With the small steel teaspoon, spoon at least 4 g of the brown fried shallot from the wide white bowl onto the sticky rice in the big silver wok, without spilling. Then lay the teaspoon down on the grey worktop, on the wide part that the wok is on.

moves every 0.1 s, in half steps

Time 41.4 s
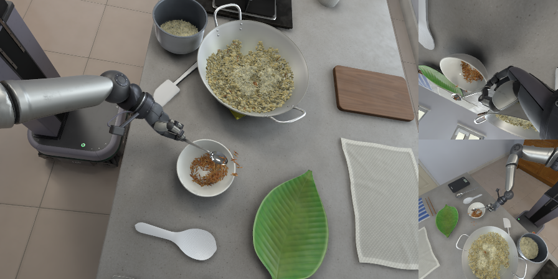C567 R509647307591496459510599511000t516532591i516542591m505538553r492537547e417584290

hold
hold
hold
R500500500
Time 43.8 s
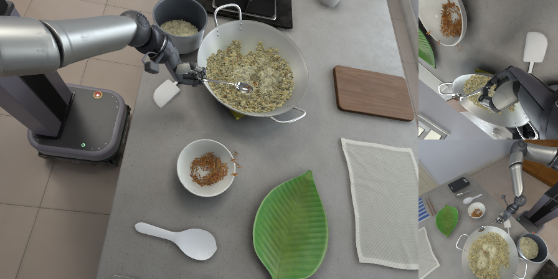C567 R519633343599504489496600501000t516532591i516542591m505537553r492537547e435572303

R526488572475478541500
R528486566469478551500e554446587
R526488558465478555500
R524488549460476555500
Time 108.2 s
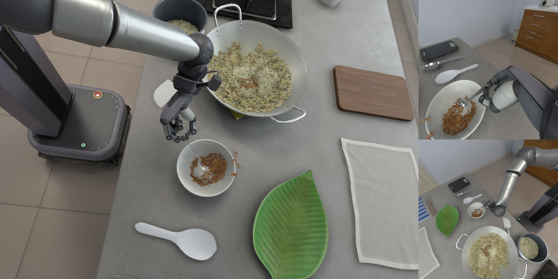C567 R508640303542569441411519459000t515532590i516542591m505538552r492537547e451571325

R496546538481510507500
R502542521488508499500
R517534516495512489500
R536526518497516479500
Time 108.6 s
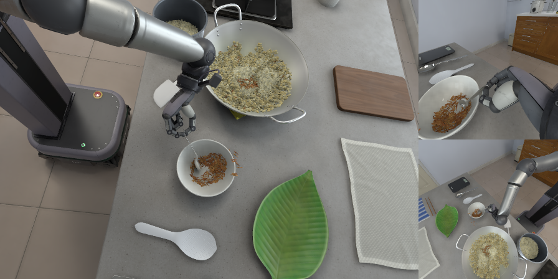C567 R507647308536564432408512463000t515532590i516542591m505538552r492537547e455579332

R546518522498520474500
R550512520498522470500
R544506516504526467500
R536502514507528465500
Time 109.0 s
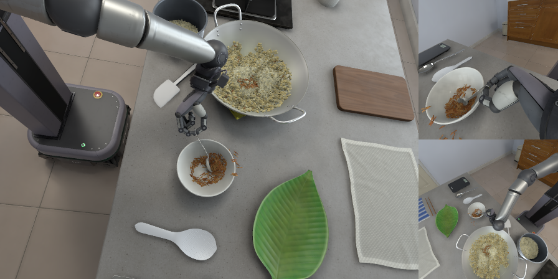C567 R516651311537557427407527475000t515532590i516542591m505538552r492537547e458587339

R525498510511530463500
R515498508513526463500
R504500505512516461500
R495502498510504457500
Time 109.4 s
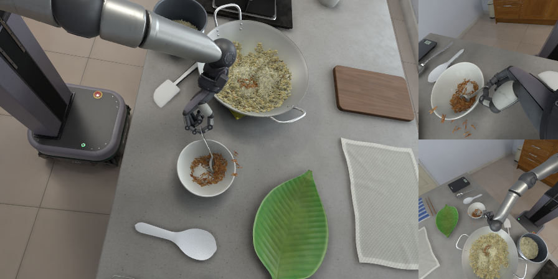C567 R519651312537555425412547491000t515531591i516542591m505538552r492537547e458589340

R488504497508496454500
R486506498510496453500t501509495
R487506500515498453500t501509496i501494496
R489506501517502454500
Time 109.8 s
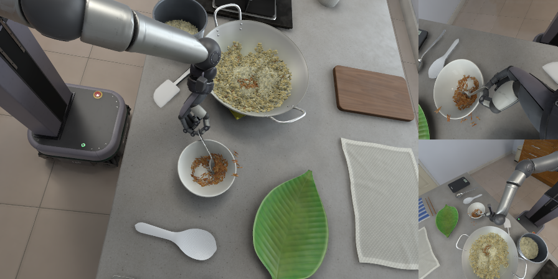C567 R518652311551547428427568493000t514531591i516542591m505538552r492537547e454579329

R492504502518504455500
R492504502521506456500
R495502503521508456500
R495500503524508457500
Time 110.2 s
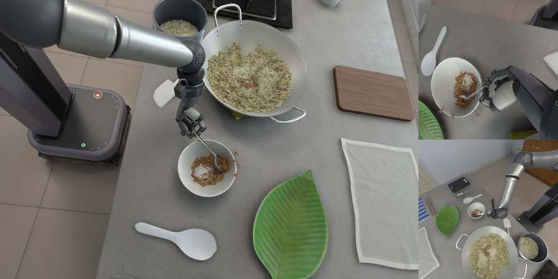C567 R517653311560541432446584503000t514532591i519542591m505538552r492537547e449574320

R495498503521510456500
R492496502518510455500
R487496502514510455500
R486496503511510454500
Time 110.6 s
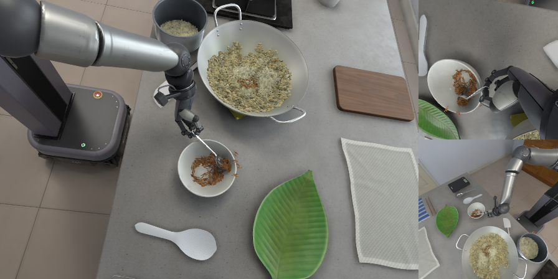C567 R517652311566533432469594515000t514532591i519542591m505538552r492537547e444572314

R483496502506506453500t502508496i499493495
R482494500499504452500
R482492495492498453500
R484488494489496454500
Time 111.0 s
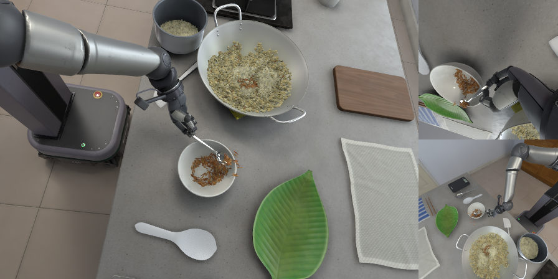C567 R514651311570516431494598517000t514532590i517542591m505538552r492537547e441572309

R485484492485492461500
R485478492482492467500
R488480495485494478500
hold
